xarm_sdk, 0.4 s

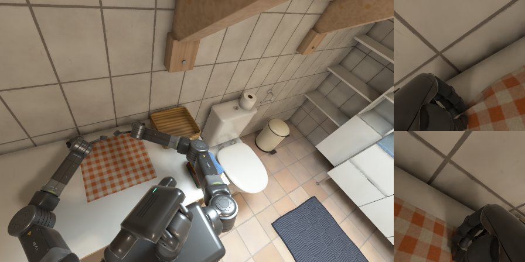R 660 -132 15, 4 -7 -100, 97 -24 5, 1, tips 16 43 121, 21 58 123, 4 61 124, -13 59 122, -27 61 109. L 664 147 14, 7 2 -100, -98 -18 -8, 0, tips 16 -42 122, 20 -57 125, 4 -57 125, -12 -53 122, -28 -54 109. Base. Camera -13 90 994, 45 -46 -76, -48 -85 23
right.set_servo_cartesian([659.9, -132.1, 15.1, 177.1, 3.3, 76.0])
right.set_gripper_position(9)
right.move_thumb(16.1, 43.4, 120.9)
right.move_index(20.6, 58.0, 123.4)
right.move_middle(4.2, 60.9, 124.3)
right.move_ring(-12.7, 58.6, 121.6)
right.move_little(-27.4, 60.6, 109.4)
left.set_servo_cartesian([664.2, 146.9, 14.4, -175.7, 0.2, -79.8])
left.set_gripper_position(0)
left.move_thumb(15.6, -42.0, 122.2)
left.move_index(20.5, -57.0, 124.6)
left.move_middle(3.8, -56.9, 124.7)
left.move_ring(-12.5, -52.6, 121.9)
left.move_little(-28.0, -54.5, 109.2)
base.move(0.0, 0.0, 0.0)

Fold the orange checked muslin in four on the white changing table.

right.set_servo_cartesian([657.3, -132.2, 14.5, 175.9, 3.2, 76.4])
right.set_gripper_position(47)
right.move_thumb(15.1, 38.0, 124.8)
right.move_index(20.6, 58.9, 125.5)
right.move_middle(4.2, 57.7, 125.3)
right.move_ring(-12.7, 53.6, 121.6)
right.move_little(-27.5, 54.2, 109.4)
left.set_servo_cartesian([664.2, 146.9, 13.7, -175.7, 0.2, -79.8])
left.move_thumb(15.9, -48.0, 120.1)
left.move_index(20.2, -51.2, 122.7)
left.move_middle(3.9, -55.1, 123.6)
left.move_ring(-12.5, -53.1, 121.9)
left.move_little(-27.9, -55.0, 109.2)
